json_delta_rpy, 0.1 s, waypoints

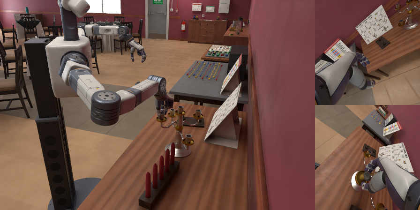R 472 -208 234, 0 -1 -100, 58 81 -1, 36, tips 15 21 125, 24 72 125, 6 72 125, -10 39 63, -21 39 58. L 429 400 373, 0 0 -100, -91 42 0, 55, tips 15 -12 125, 24 -82 125, 6 -82 126, -10 -40 66, -21 -39 59. Base. Camera 223 -1291 769, 19 90 -40, 98 -20 2

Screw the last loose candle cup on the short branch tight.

{"right": {"position": {"x": 1.1, "y": 0.6, "z": 0.9}, "rotation": {"roll": 0.4, "pitch": 0.1, "yaw": 22.9}, "thumb": {"thumb_x": -0.1, "thumb_y": -0.3, "thumb_z": 0.1}, "index": {"index_x": -0.1, "index_y": -0.5, "index_z": 0.0}, "middle": {"middle_x": 0.0, "middle_y": 0.1, "middle_z": 0.0}, "ring": {"ring_x": 0.0, "ring_y": 0.2, "ring_z": 1.4}, "little": {"little_x": 0.1, "little_y": 0.2, "little_z": 0.6}}, "left": {"position": {"x": 0.5, "y": -0.9, "z": -0.2}, "rotation": {"roll": 0.0, "pitch": 0.1, "yaw": -0.5}, "thumb": {"thumb_x": 0.0, "thumb_y": -0.1, "thumb_z": 0.0}, "ring": {"ring_x": -0.1, "ring_y": 0.1, "ring_z": 0.0}, "little": {"little_x": 0.4, "little_y": 0.1, "little_z": -1.6}}}
